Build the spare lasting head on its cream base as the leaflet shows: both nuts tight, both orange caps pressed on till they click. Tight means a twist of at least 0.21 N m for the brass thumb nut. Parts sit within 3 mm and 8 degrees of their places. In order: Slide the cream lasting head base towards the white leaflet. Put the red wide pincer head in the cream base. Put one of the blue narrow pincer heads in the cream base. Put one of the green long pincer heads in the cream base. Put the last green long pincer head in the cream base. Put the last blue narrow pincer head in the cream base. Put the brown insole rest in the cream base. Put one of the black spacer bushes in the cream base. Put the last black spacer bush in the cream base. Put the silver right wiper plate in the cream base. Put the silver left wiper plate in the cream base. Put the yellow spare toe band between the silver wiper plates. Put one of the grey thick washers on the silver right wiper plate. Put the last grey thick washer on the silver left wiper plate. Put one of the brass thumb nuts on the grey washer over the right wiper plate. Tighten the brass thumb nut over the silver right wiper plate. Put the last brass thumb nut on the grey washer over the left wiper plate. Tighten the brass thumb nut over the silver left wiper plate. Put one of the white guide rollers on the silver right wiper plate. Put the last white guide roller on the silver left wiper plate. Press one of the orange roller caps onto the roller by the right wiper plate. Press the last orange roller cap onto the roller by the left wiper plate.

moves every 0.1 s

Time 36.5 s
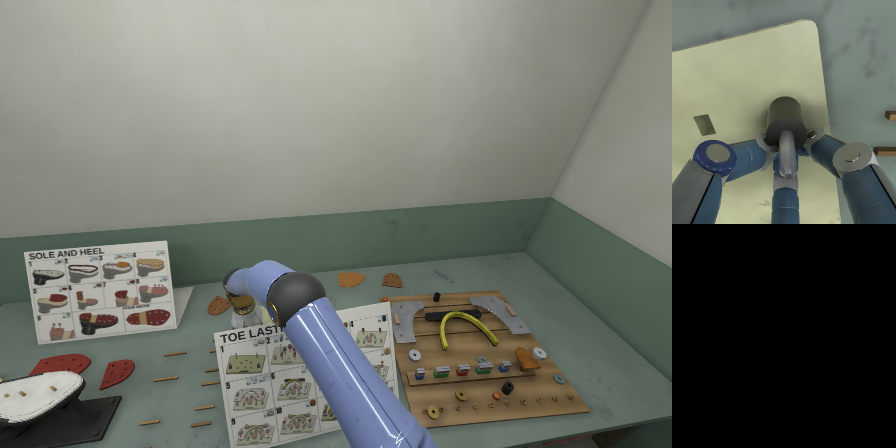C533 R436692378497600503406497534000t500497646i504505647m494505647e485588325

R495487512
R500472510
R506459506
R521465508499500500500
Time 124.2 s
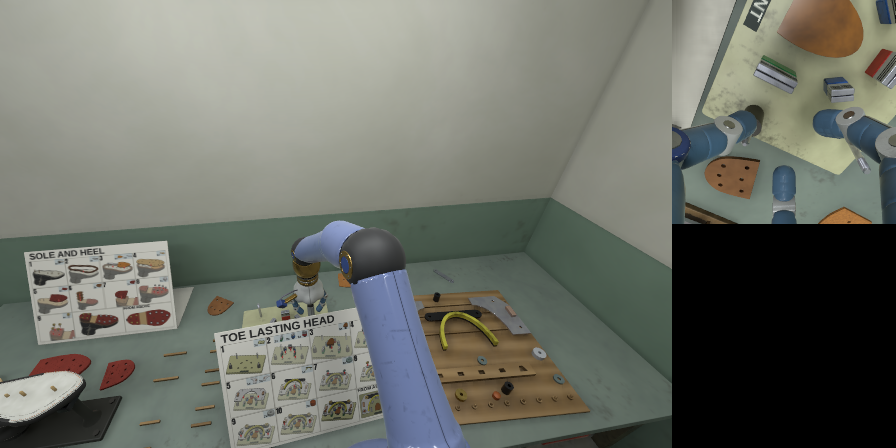C533 R485673387500600501481499598046t500470646i527516646m474515646e516566326

R552499522499502500500t500504500i496498500m504498500
R552500522500502500500t500503501i498499501m502499501
R552500521501502500500t500504499i493496498m506496498
R553500521500503500500t500501500i499499500m501499500
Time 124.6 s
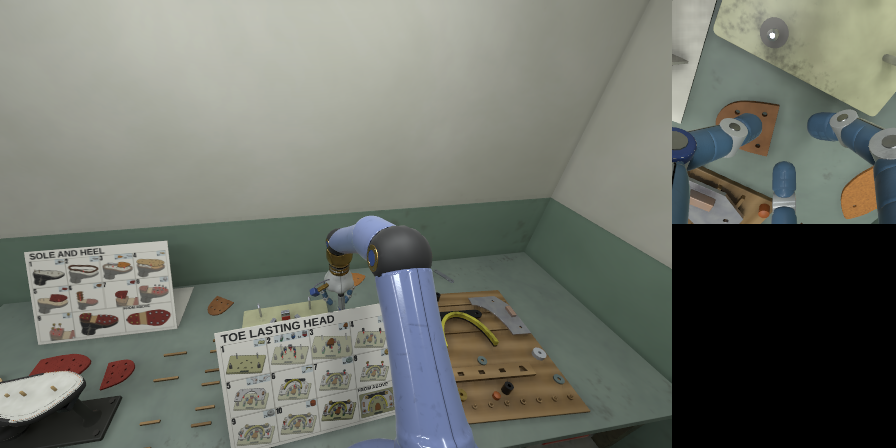C533 R507673396500600501484499599036t500474646i523513646m478513646e527567330

R552500521t500504498i495497498m505497498
R553500520500502499500t500499501i502501501m498501501e527511509
R553500517501502499500
R554500513501503500500
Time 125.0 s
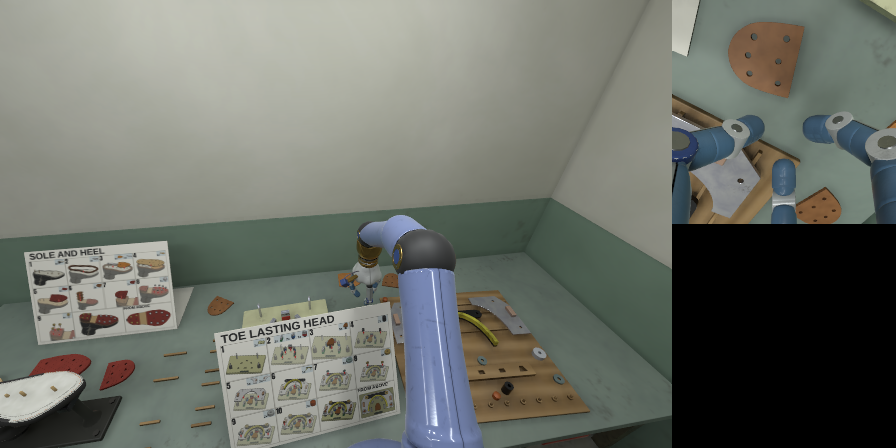C533 R529673404500600500488500599033t500475646i521512646m479512646e538572333

R555500507500503500500
R556500500500503500500
R556499493
R554499486500502500500
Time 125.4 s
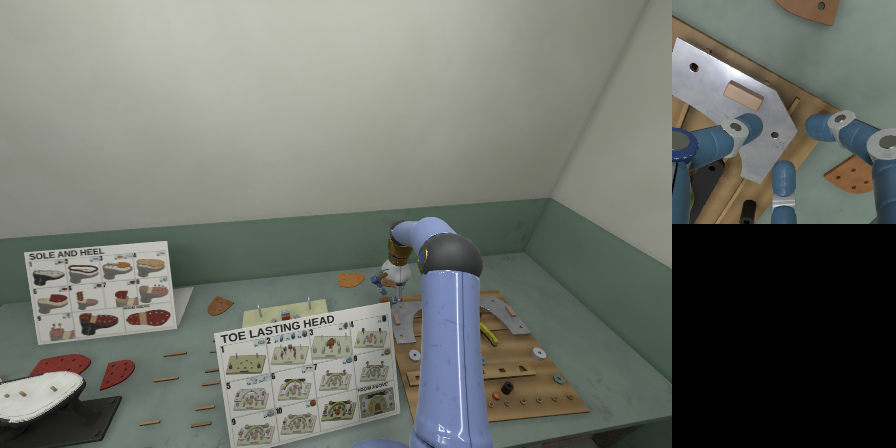C533 R552673405500600500491500600035t500474647i522513646m478513646e549573332

R552499479500503500500
R548500473500503499500
R546500467500503499500
R542500462500502500500
